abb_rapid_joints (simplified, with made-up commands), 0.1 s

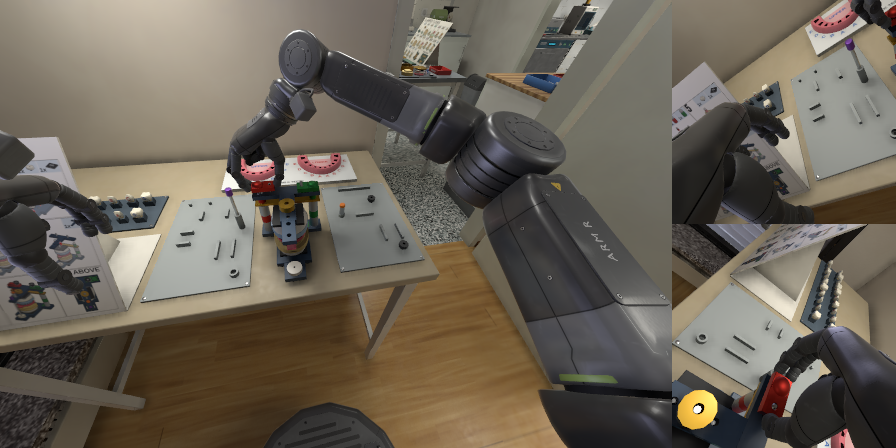R joints 112 14 -84 64 120 -73 -39, 564 47 974, -1 1 -100, 1 100 1, 41, tips 14 18 124, 23 74 126, 6 74 126, -10 43 56, -22 42 51. L joints 147 67 -100 135 89 -92 76, 394 248 1013, 1 0 -100, -99 -17 -1, 74, tips 15 -2 124, 24 -91 126, 7 -92 125, -10 -40 66, -21 -39 59. Torso joints 169. Base. Camera 172 -16 1249, 67 -16 -72, -20 -98 4
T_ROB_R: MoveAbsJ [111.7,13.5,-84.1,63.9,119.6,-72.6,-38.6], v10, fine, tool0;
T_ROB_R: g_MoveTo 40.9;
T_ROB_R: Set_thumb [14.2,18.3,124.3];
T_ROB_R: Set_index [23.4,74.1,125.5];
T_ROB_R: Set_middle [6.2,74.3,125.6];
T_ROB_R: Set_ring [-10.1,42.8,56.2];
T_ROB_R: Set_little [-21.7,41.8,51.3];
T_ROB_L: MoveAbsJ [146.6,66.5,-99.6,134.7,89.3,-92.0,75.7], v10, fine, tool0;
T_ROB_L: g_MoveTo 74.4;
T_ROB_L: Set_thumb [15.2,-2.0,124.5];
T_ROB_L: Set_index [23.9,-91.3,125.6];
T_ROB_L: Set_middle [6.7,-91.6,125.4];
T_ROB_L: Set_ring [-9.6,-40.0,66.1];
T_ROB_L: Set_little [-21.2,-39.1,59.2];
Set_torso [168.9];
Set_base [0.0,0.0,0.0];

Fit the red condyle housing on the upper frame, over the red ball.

T_ROB_R: MoveAbsJ [111.0,13.8,-84.3,64.6,119.1,-71.9,-38.5], v40, fine, tool0;
T_ROB_R: g_MoveTo 26.1;
T_ROB_R: Set_thumb [16.5,36.5,120.4];
T_ROB_R: Set_index [23.4,64.1,123.5];
T_ROB_R: Set_middle [5.6,64.2,122.5];
T_ROB_R: Set_ring [-10.5,42.3,55.6];
T_ROB_R: Set_little [-21.1,41.0,52.0];
T_ROB_L: g_MoveTo 74.7;
T_ROB_L: Set_thumb [15.2,-1.6,124.5];
T_ROB_L: Set_index [23.9,-91.4,125.5];
T_ROB_L: Set_middle [6.7,-91.8,125.4];
T_ROB_L: Set_ring [-9.7,-40.0,66.2];
T_ROB_L: Set_little [-21.0,-39.1,59.2];
Set_base [0.1,-0.1,0.0];
